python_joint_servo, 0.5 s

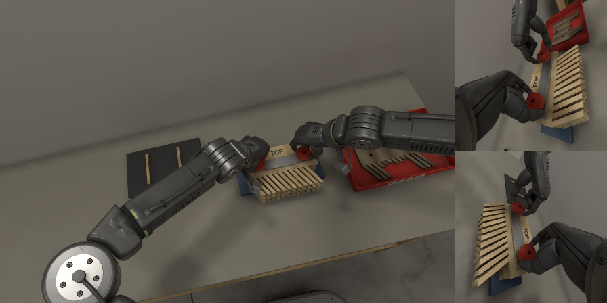R joints 107 36 -115 99 94 -37 13, 556 -62 126, 0 0 -100, 64 77 0, 18, tips 13 18 104, 13 60 105, 5 38 53, -8 36 47, -18 35 43. L joints 107 35 -115 98 94 -37 13, 557 57 125, 0 1 -100, -64 77 1, 18, tips 13 -18 104, 13 -60 105, 6 -37 53, -9 -36 47, -19 -35 42. Torso joints 673. Base. Camera 268 114 814, 44 2 -90, -19 -97 -11
right.servo_j([1.874, 0.624, -2.010, 1.721, 1.641, -0.646, 0.225])
right.gripper.move(0.018)
right.move_thumb(0.013, 0.018, 0.104)
right.move_index(0.013, 0.060, 0.105)
right.move_middle(0.005, 0.038, 0.053)
right.move_ring(-0.008, 0.036, 0.047)
right.move_little(-0.018, 0.035, 0.043)
left.servo_j([1.873, 0.604, -2.010, 1.710, 1.637, -0.652, 0.231])
left.gripper.move(0.018)
left.move_thumb(0.013, -0.018, 0.104)
left.move_index(0.013, -0.060, 0.105)
left.move_middle(0.006, -0.037, 0.053)
left.move_ring(-0.009, -0.036, 0.047)
left.move_little(-0.019, -0.035, 0.042)
torso.move(0.673)
base.move(0.000, 0.000, 0.000)

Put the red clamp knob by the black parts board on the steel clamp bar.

right.servo_j([1.950, 0.510, -2.082, 1.842, 1.141, -0.930, 1.351])
right.gripper.move(0.003)
right.move_thumb(0.014, 0.035, 0.100)
right.move_index(0.015, 0.044, 0.101)
right.move_middle(0.005, 0.037, 0.054)
right.move_ring(-0.009, 0.035, 0.047)
right.move_little(-0.018, 0.034, 0.043)
left.servo_j([1.636, 0.549, -1.712, 1.381, 2.125, -1.027, -0.897])
left.gripper.move(0.004)
left.move_thumb(0.014, -0.034, 0.100)
left.move_index(0.015, -0.045, 0.101)
left.move_middle(0.006, -0.037, 0.054)
left.move_little(-0.018, -0.035, 0.042)
